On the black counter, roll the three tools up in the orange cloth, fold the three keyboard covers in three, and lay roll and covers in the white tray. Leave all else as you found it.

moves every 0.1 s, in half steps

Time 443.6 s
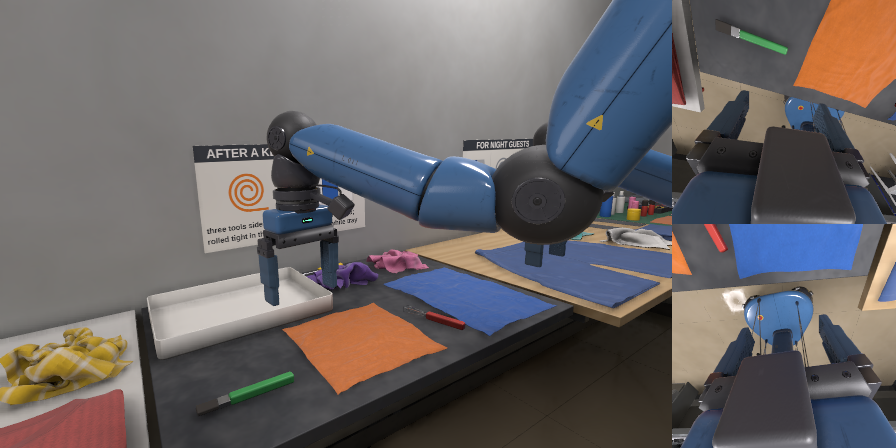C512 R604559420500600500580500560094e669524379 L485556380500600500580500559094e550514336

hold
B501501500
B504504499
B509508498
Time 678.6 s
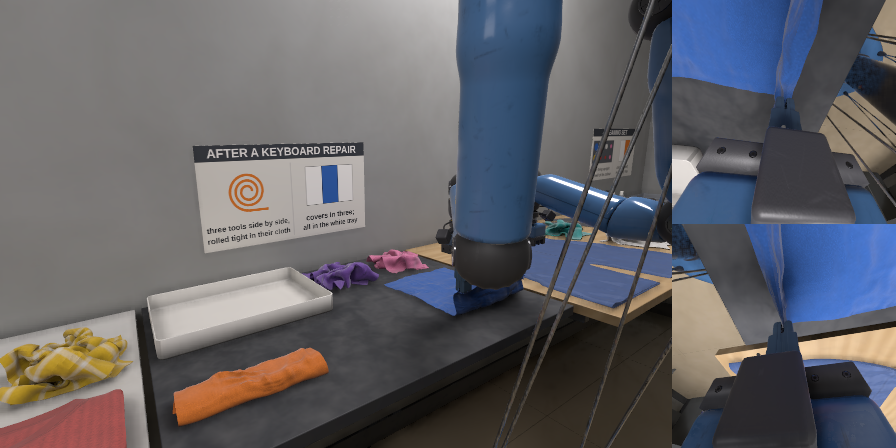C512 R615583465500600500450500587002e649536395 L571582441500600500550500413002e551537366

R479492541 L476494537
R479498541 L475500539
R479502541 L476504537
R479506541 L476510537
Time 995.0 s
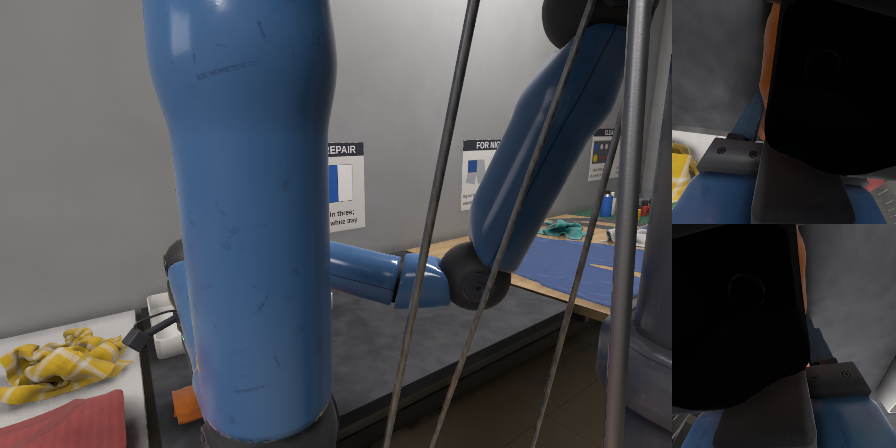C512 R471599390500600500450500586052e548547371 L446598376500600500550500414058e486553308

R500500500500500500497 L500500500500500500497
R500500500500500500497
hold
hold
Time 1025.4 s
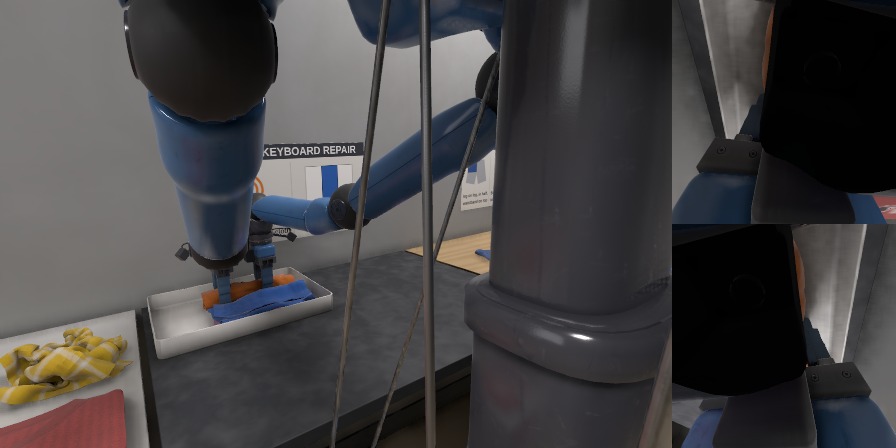C512 R448595485501600499450501587048e508530433 L423595470500600499550499413046e450537396

R492508514 L492508514498500499500
R492508514500500500497 L493510512
R494508510 L494508510
R496506507500500500500 L497506505
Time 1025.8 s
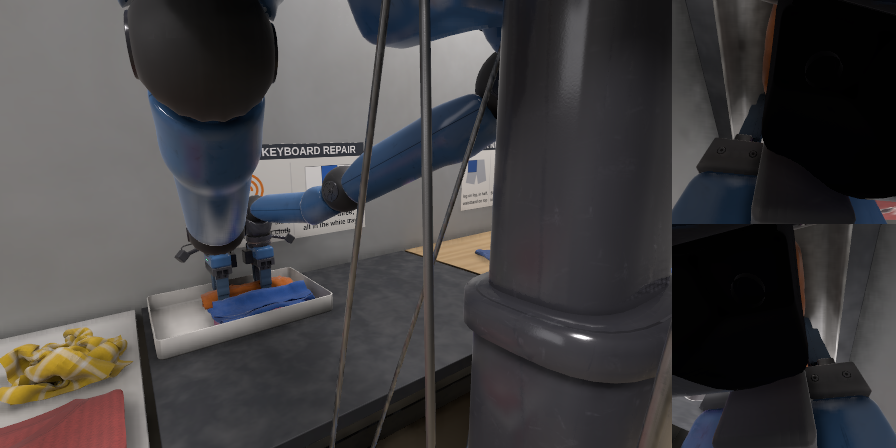C512 R447597488501600498450502587048e505521437 L422597473501600498550498413046e448532400

R500504504 L498502503
hold
L500502500
R500502500500500500497
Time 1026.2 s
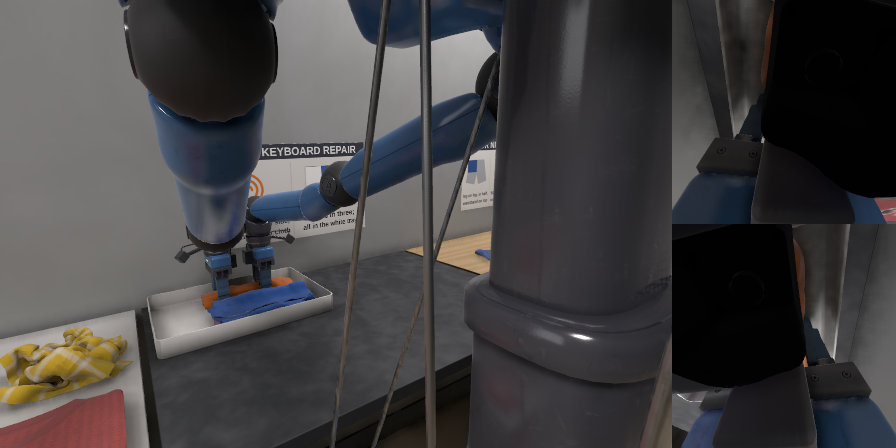C512 R447597488501600498450502586048e504519438 L421598474501600498550498413046e448531400

hold
R500500500
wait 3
R500500500500500500526 L500500500500500500528
hold
R501500498 L501500498
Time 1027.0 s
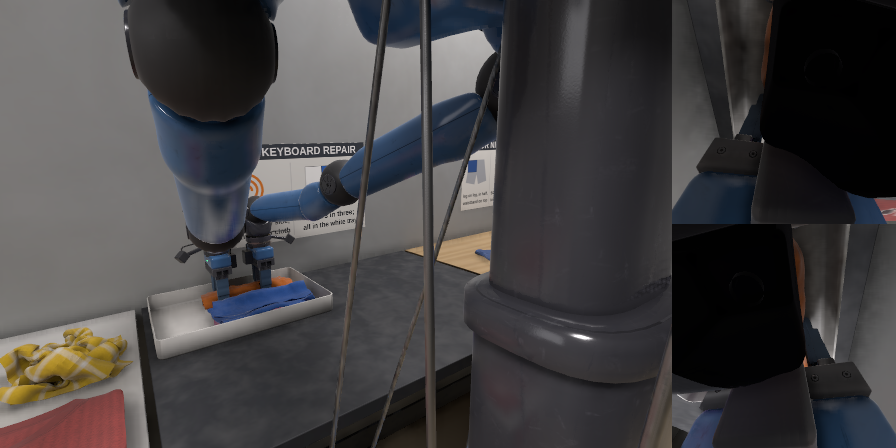C512 R446597488501600498450502586048e504518438 L421598474501600498550498413046e448531400

hold
R502500497 L501500498
L501498498
L502498497
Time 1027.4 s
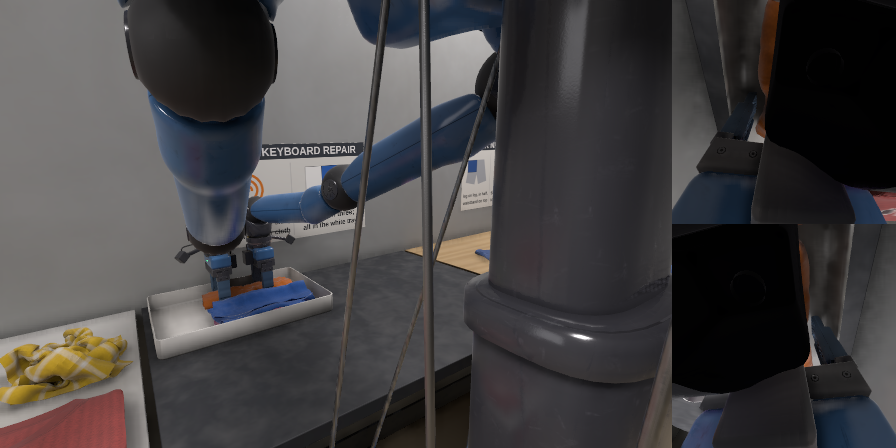C512 R447597488501600498450502586074e505521438 L422598473501600498550498413074e448532400

R501498498502502501500 L502498497502500501500
hold
R502500497 L501498498
R501496498 L501496498
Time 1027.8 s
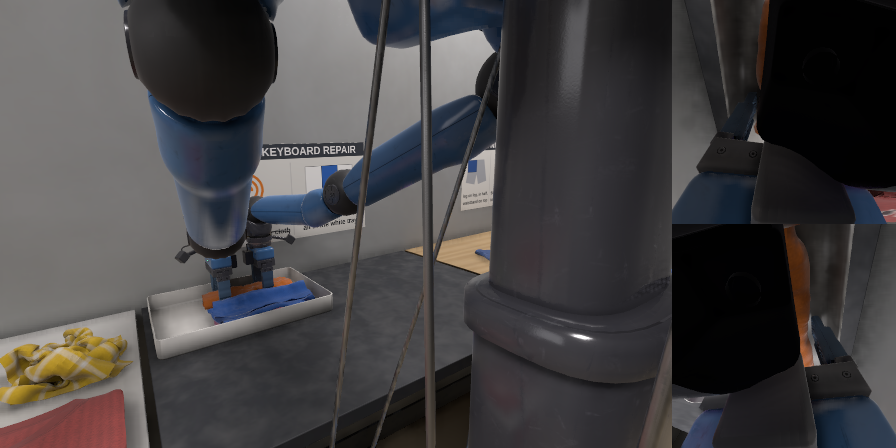C512 R447597487501600499450502587074e506523437 L422597473500600499550499413074e449533399

R501494498502500501500 L501494498
R501488498 L501488498502500501500
R502484497 L501484498
R501480498 L501480498
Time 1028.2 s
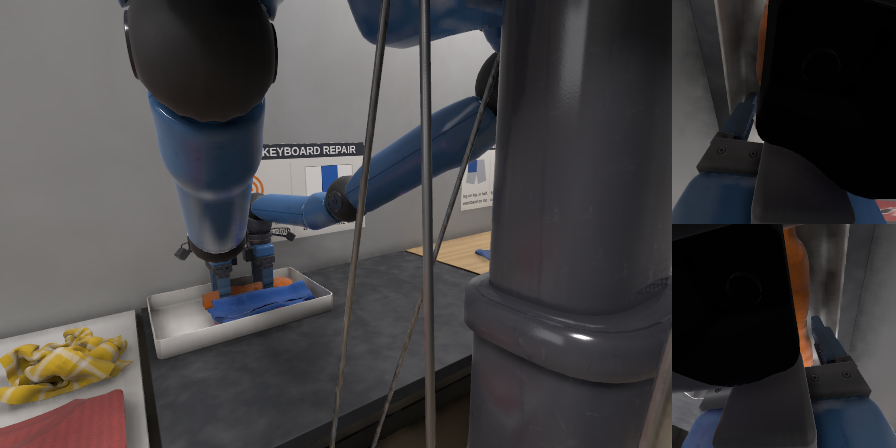C512 R447594487500600499450501587074e507526435 L422595473500600500550500413074e449535398

R501480498 L500478500
R501476498502500501500 L501476498502500501500
R501472498503500502500 L501472498503500502500
R501470498505500503500 L502470497503500502500
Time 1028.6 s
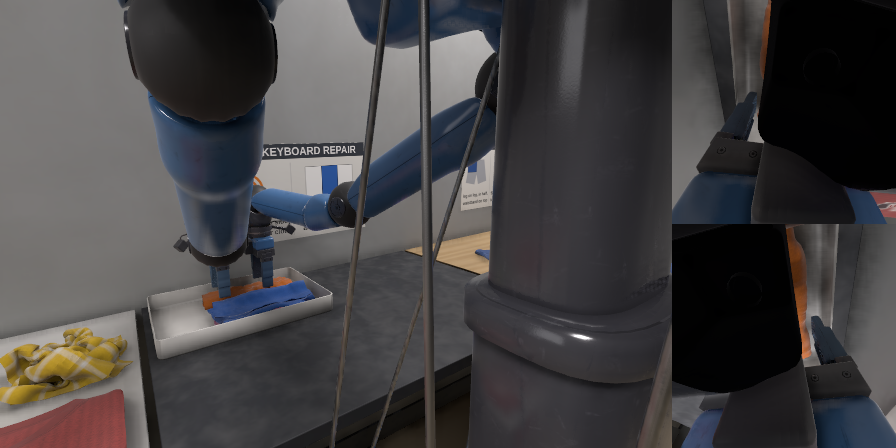C512 R447589487499600501450498587074e508529434 L422589472499600501550502413074e449536397

R504468498 L500468496505500503500
R510468499504500500500 L497468494505500503500
R520470505506500501500 L491470488503500502500
R542476515505500503500 L475476476503500502500
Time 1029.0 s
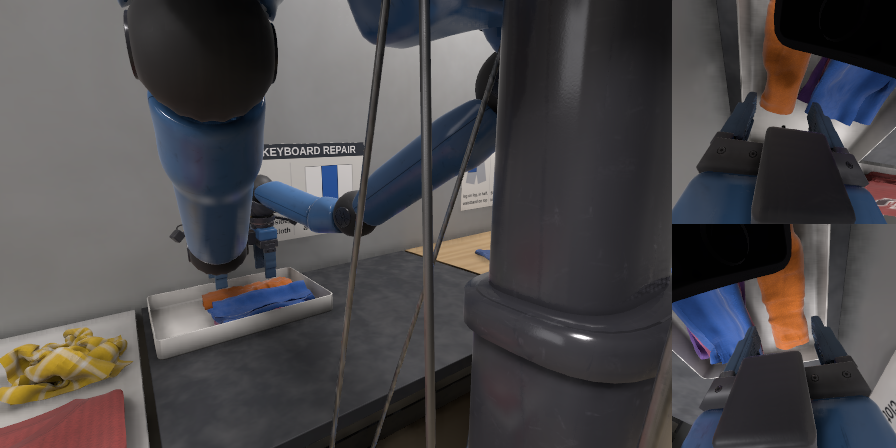C512 R451582488497600505450494587074e511534432 L421582470497600505550506414074e450539394

R564480526503500502500 L459480462503500502500
R576482528503498502500 L453482457503500502500
R578484529503500502500 L452484456505500503500
R580484530503500502500 L450484455
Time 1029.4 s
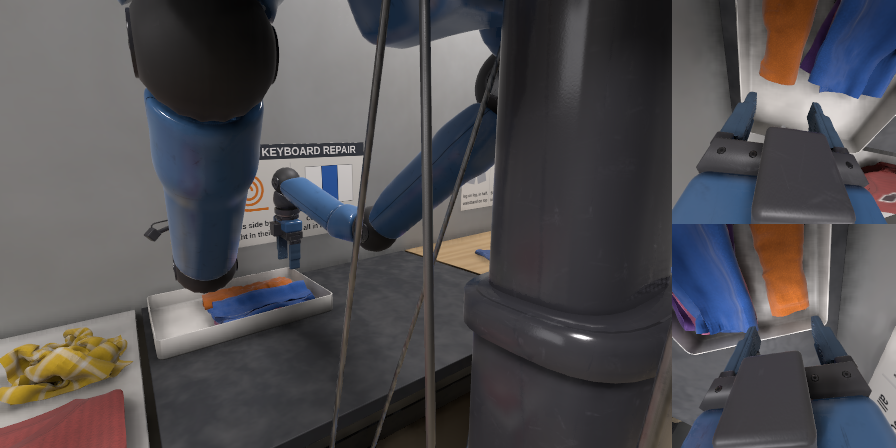C512 R467578494495600508450491586074e520542433 L410578461495600509550510414074e446544388

R578484529503500502500 L451484457503500502500
R563486523503500502500 L460486465503500502500
R544490516 L471490474
R523494509 L485496486
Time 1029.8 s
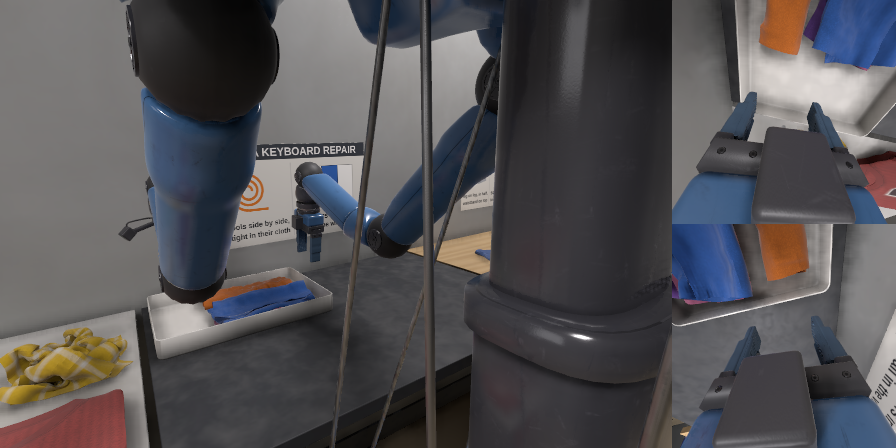C512 R480575499494599510450488586074e528547433 L402576454494599510550512414074e443546383

R508500502501500498500
L500500500
hold
R500498500500500500520 L501498498502500501520
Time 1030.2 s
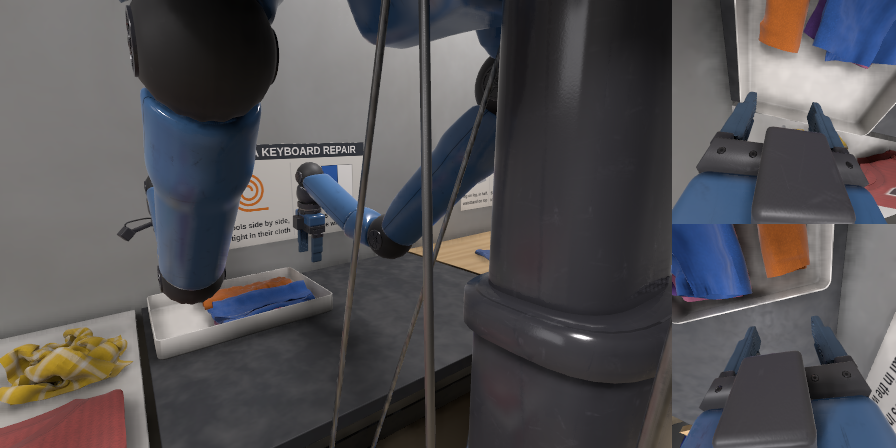C512 R480576499494599511450488586074e528547433 L402576454494599510550512414074e442546383

R504494498502500501500 L503494495503500502500
R510490494505500503500 L505490491505500503500
R519482490510500506500 L507480483509500505500
R526472487514500508500 L510472476514500508500
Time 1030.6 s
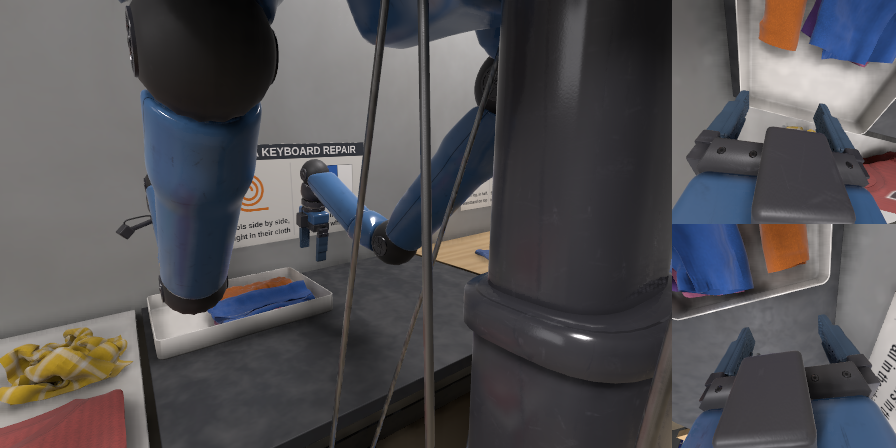C512 R483573497491598516451481585094e531550431 L403573451491598516549518415094e444549380

R533466482517500510500 L511466469517500510500
R539462481519500511500 L513464466519500511500
R542462480519500511500 L513462466519500511500
R539462481519500511500 L513462466519500511500
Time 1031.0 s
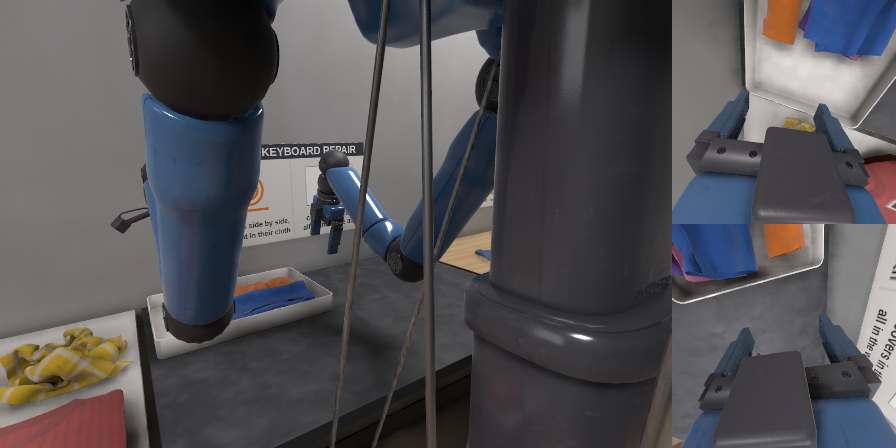C512 R491564493483594530453465581094e537557424 L406564444483594531547535419094e448557372

R535466483517500510500 L513466470517500510500
R530470488516500509500 L510470476516500509500
R521478491510500506500 L508478482510500506500
R511488493507500504500 L504488489507500504500
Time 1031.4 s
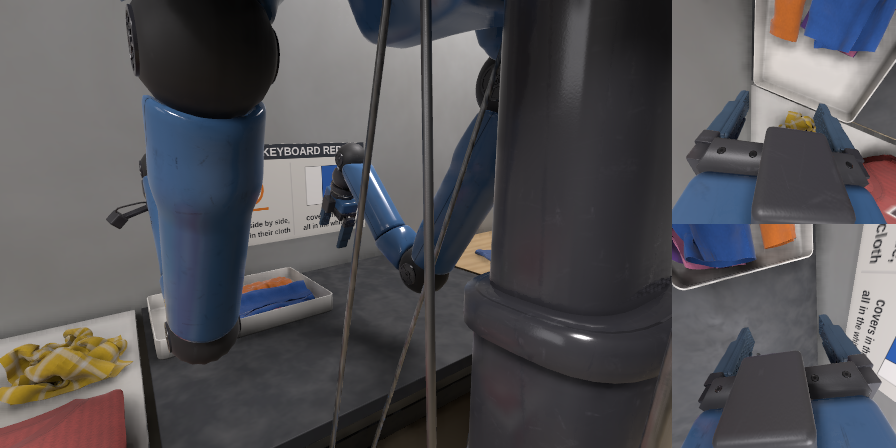C512 R497558490477589540456454577094e543561419 L408559439477589540544546423094e451561366

R505494496 L502496497
hold
L500500500
hold
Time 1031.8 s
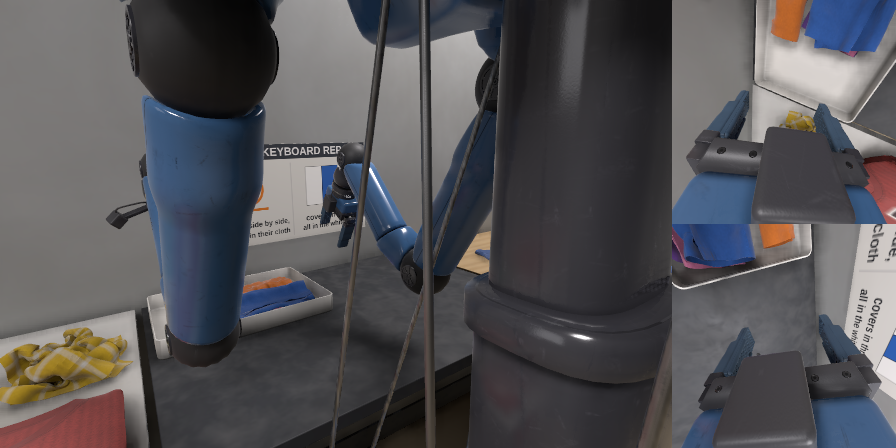C512 R498558490476588541456453576094e543562418 L408558438477588541544547424094e452561365

R500500500
B492500500
B479500500
B464500500
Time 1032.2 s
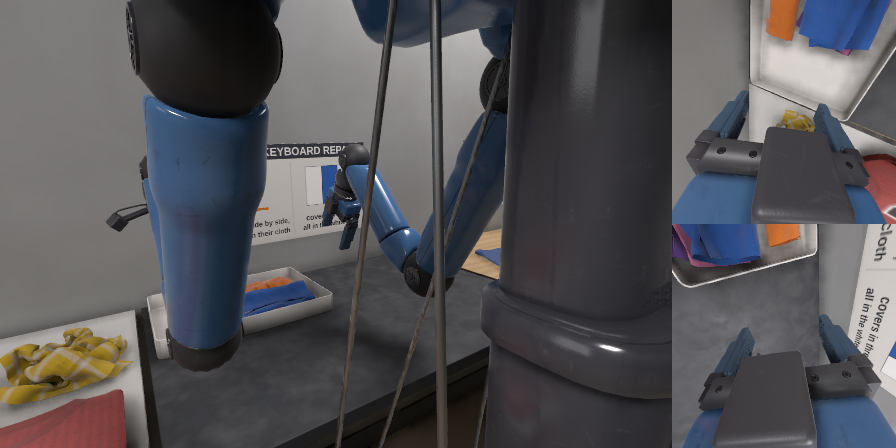C512 R500559487477589540456454577094e545562415 L410559435477589540544546423094e454561361

B452500499
B444500499
B442500499
B445500500
